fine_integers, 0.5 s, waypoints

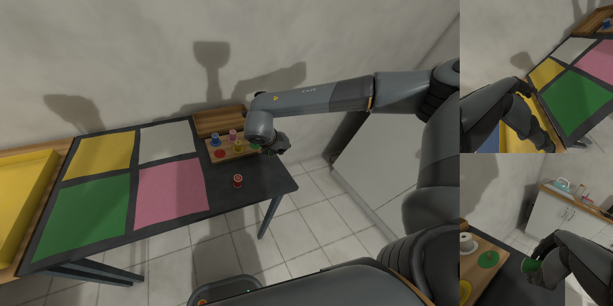R 522 -257 84, 24 3 -97, 11 -99 0, 24, tips 17 25 123, 25 65 124, 6 66 124, -14 43 57. L 341 501 231, 0 0 -100, -100 0 0, 96, tips 17 13 122, 29 -106 123, 6 -107 125, -18 -107 121. Base. Head -12 48. Camera 127 -16 553, 65 -14 -74, -21 -98 0
52187,-25732,8421,-31011,-1680,-3873,2423,1666,2456,12316,2513,6464,12404,560,6595,12439,-1354,4268,5651,34134,50128,23062,22210,-22213,3,9600,1685,1262,12196,2906,-10596,12349,560,-10689,12459,-1799,-10703,12099,0,0,0,-2079,8391

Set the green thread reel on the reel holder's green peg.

54120,-25248,8882,-30887,-5139,-1096,1007,1734,3463,12093,2511,6064,12375,560,6156,12270,-1337,4213,5696,34135,50121,23068,22204,-22220,3,9600,1685,1262,12196,2906,-10596,12349,560,-10689,12459,-1799,-10703,12099,-1,0,-3,-2067,8388
